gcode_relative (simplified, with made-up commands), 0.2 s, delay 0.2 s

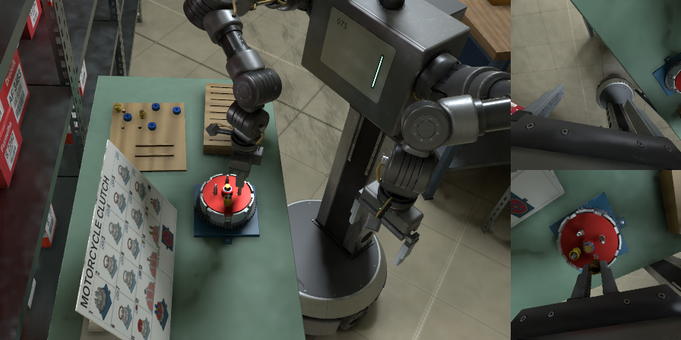R 485 15 134, 0 0 -100, -76 -65 0, 18. L 448 390 293, 0 0 -100, 0 -100 0, 110. Camera 1080 665 1151, -47 -48 -74, -78 62 9

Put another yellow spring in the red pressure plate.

T1 G91 G1 X-0.4 Y-0.2 Z-10.4 A0.0 B0.0 C0.0 S8.1
